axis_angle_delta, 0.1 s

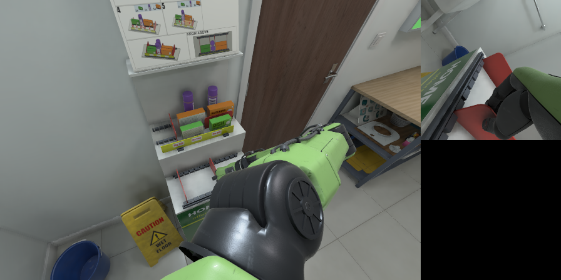R 244 -461 882, 39 -22 -89, 64 76 9, 0, tips 14 38 124, 23 52 125, 6 54 124, -10 43 56. Base. Head -62 48. Camera 87 -70 1624, 32 -59 -74, -88 -47 0

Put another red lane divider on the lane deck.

position: 0.0 0.0 0.0; rotation: -0.52 -0.44 -0.73 0.1; gripper: 0.3; thumb: 0.0 -0.3 0.0; index: 0.0 0.2 0.0; middle: 0.0 0.2 0.0; ring: 0.0 0.0 0.0
head: 0.1 0.0
